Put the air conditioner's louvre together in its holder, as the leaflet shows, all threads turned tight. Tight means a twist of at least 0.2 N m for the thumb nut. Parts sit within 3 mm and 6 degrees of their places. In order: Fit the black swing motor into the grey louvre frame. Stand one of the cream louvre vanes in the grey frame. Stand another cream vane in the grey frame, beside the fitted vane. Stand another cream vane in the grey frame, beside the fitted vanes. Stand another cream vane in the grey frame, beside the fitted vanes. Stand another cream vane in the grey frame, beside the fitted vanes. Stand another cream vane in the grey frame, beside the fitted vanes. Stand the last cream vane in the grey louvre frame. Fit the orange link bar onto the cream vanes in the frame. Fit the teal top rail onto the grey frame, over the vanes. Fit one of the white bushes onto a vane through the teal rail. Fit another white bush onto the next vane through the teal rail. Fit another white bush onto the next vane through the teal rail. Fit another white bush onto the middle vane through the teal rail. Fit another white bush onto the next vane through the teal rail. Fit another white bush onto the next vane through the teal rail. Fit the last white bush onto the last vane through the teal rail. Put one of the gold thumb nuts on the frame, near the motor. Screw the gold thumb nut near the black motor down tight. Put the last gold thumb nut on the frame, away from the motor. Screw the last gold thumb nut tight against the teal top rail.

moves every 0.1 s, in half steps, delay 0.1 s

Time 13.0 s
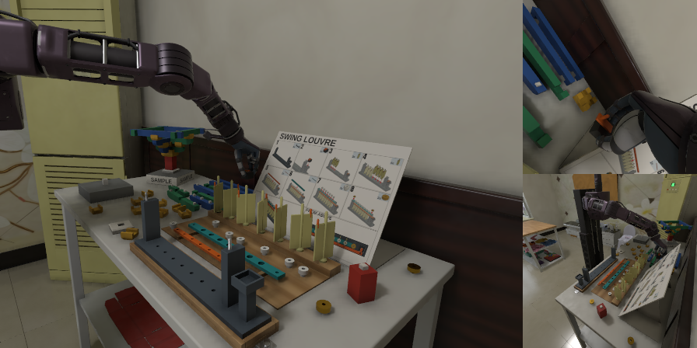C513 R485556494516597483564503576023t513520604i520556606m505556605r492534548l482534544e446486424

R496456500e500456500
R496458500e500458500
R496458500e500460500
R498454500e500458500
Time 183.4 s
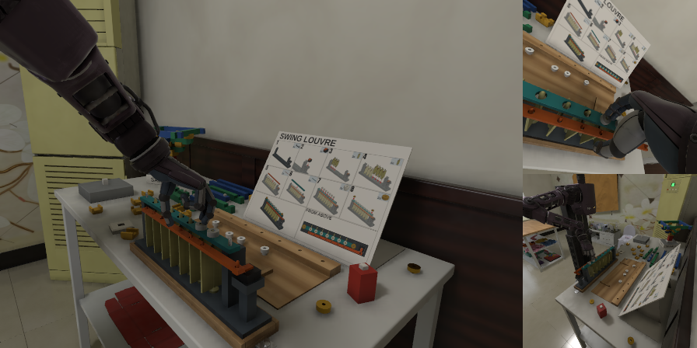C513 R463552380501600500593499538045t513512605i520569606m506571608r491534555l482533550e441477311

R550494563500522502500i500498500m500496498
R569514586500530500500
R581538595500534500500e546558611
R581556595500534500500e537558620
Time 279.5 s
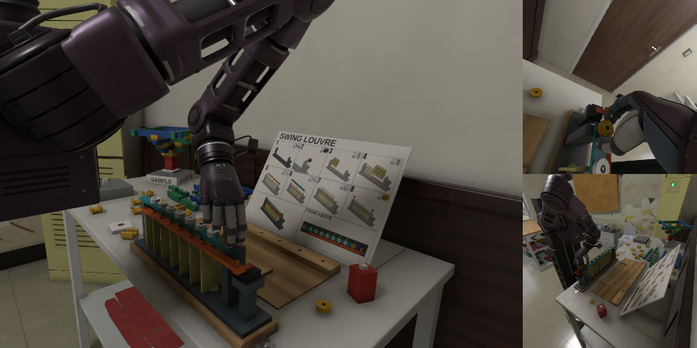C513 R483554367500600500534500406030t513518604i520561605m505561605r492533555l482532549e507462360

hold
R496498502500504500500t500505500i500496500m500496500
R496498502500506500500
R498498500500512500500t500505500i500496500m500496500
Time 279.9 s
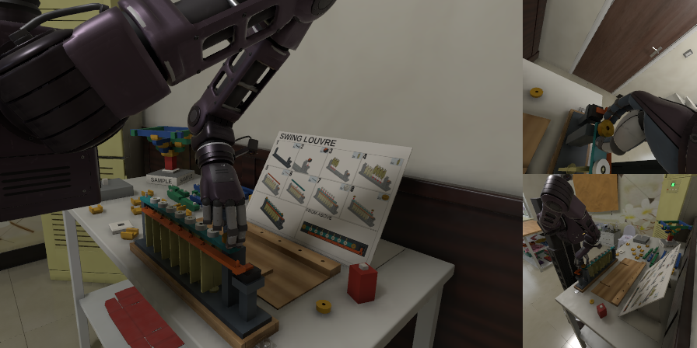C513 R483554367500600500533500406026t513520605i520559605m505559605r492533555l482533550e507462361

R498500500500524500500t500505500i500496500m500496500
R498500500500560500500t500499500i500496500m500495500e518508473
R498500500500598498500t500501500i500499500m501500500
R500500500500620498500t501508498i499498499m500498499
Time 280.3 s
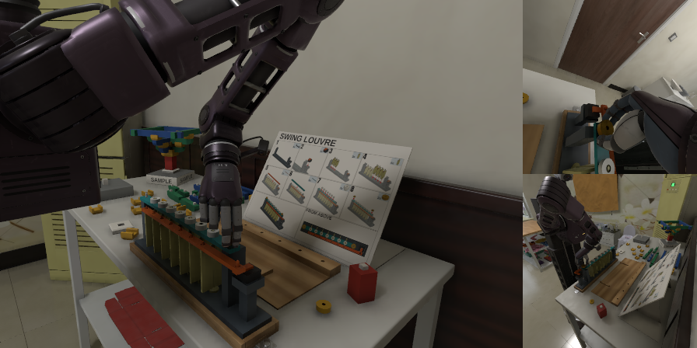C513 R483554367500600500506500400022t512521605i520555605m505555606r492533555l482533550e509463358

R500500502500624500500t502515496i499496499m500496498r500500498l500500498e550538407
R498500502500624500500t503519494i499494498m499493497e557564379
R496500500500624500500t503514496r500500497e552584359
R496500500500624500500t502510498i499496499m499494498l501500498e535592350
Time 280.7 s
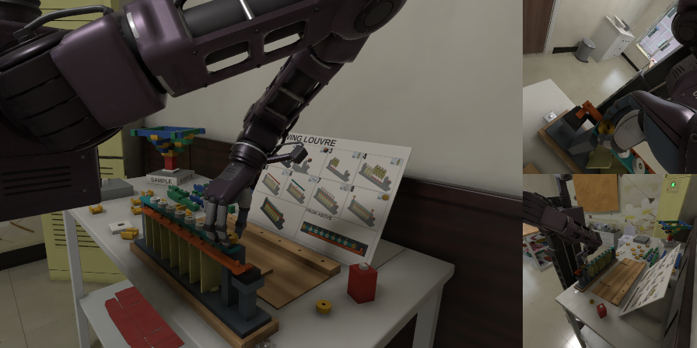C513 R484554367500600500429500430019t512524604i520555605m505556605r492533553l482533548e518470340

R496498500500626500500m500494498r500500498e513592345
R498498500500626500500t501510497r500500498l501500498e493582349
R498500500500620500500r500500498l500500498e478564364
R498500502500580500500
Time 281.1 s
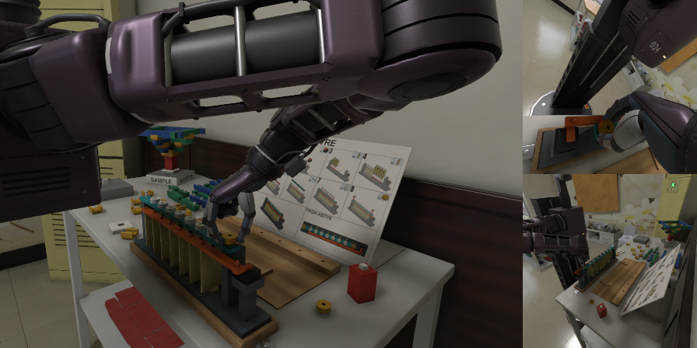C513 R483554367500600500400500507019t513524604i520555605m505556605r492533551l483533546e522488311

R498498502r499500498l500500498
R498498502498506500500
hold
hold
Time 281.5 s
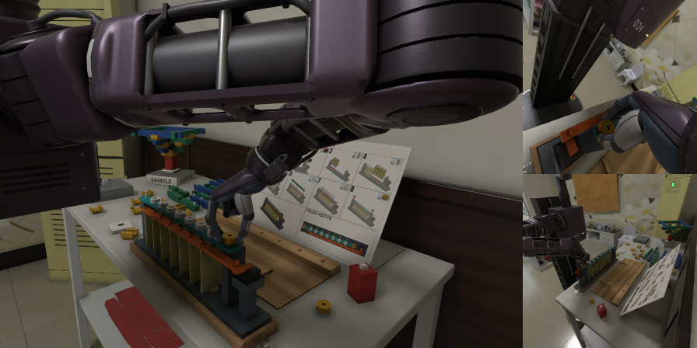C513 R483554367500600500405500532020t512523604i520555605m505556605r492533549l482533544e520492301

Rr500501499l500501499
R498500502500498500500t501505499i500498500m500497499r500501500
R498500502502496500500t500499500i500499500m500499500r500500501l500499500
R498500502502470500500t500498500i500502500m500502500r500499501l500499501
R498500502500424500500t500496500i500504500m500505500
R498500502500386498500i500504500m500504500
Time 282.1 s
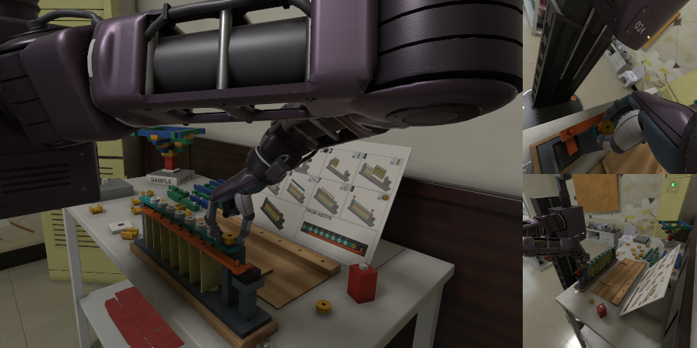C513 R483554366500600501403500525022t513521604i520556605m505557605r492533549l482533544e520492302

R498500504500372500500e519474625
R496500504500370500500r500500501l501500501e502436640
R496498502500370500500i500501500r500500503l501500503e481412647
R498498500500370498500e464406640
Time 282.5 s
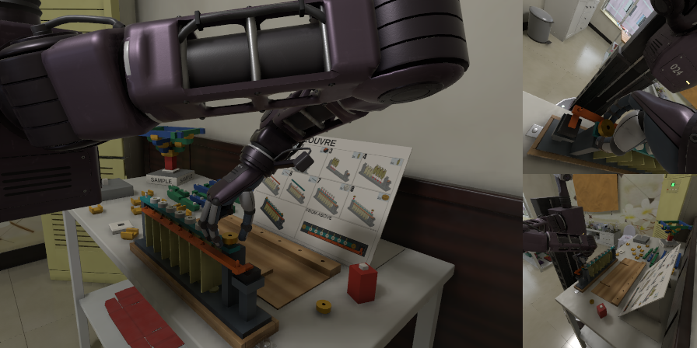C513 R483555367500600501415500447029t512519604i520560605m505561605r492533549l482533545e524486326

R498498500500370498500r500501504e446410631
R500498500500370498500r500501503l500500501e437422617
R498498500500370500500r500501503l500500501e428430602
R498500500498398500500l500500501e444454571
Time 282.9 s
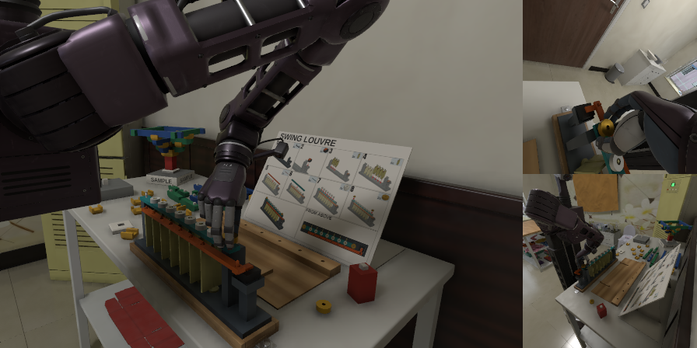C513 R483554367500600501488501401029t512519604i520560605m505561605r492533554l482533547e515468352

R498500498498444500500l500500501
R498500500l500500502
hold
hold
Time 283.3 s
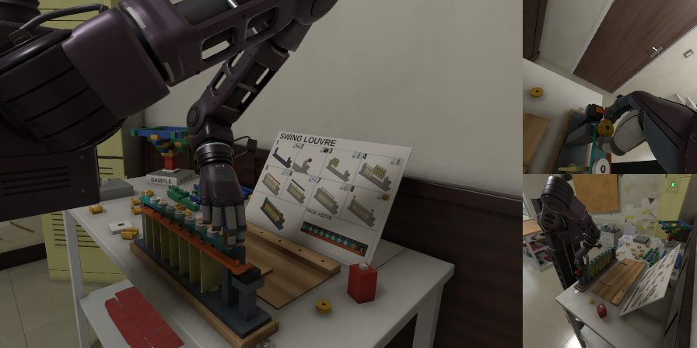C513 R483554367500600500534500406029t512518604i520560605m505561605r492534555l482533549e507463361

R496498502500502500500t500505500i500495500m500495500
R496498502500506500500
R498498502500512500500i500495500m500494500
R498500500500524500500t500499500i500497500m500494500
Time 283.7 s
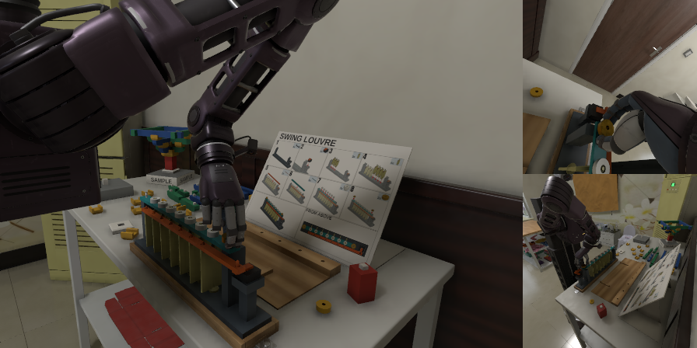C513 R483554367500600500533500405023t513521604i520557605m505557606r492534555l482533550e507463360

R498500500500560500500t501505499i499497499m500497499e518506473
R498500502500598500500t502512497i499495498m499495497r500500498l500500498
R498500502500620500500t502513497l501500498
R498500502500624500500t503513497i499494499r500500497e548536407
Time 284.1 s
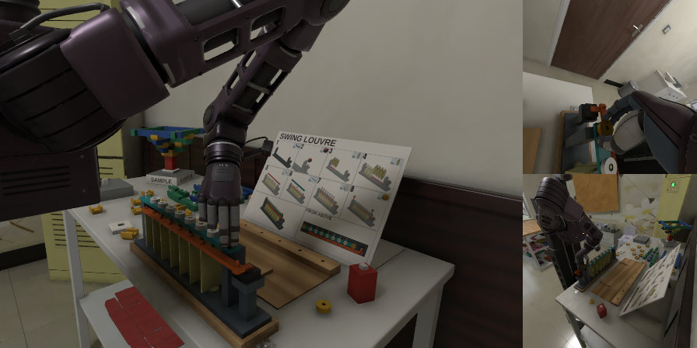C513 R483554367500600500496500400020t512522604i520555605m505555605r492534555l482533550e511464355

R498498500500626500500t503513496i499493498m500495498l501501498e553560379
R498498500500626500500t503515496i499492498m500494498r500500498e550584357
R498500498500626500500t502512497i499493498m500495499r500500498l500500498e535592346
R498500498500626500500t503513496i499492498m500495498r500500498l500500498e513590346
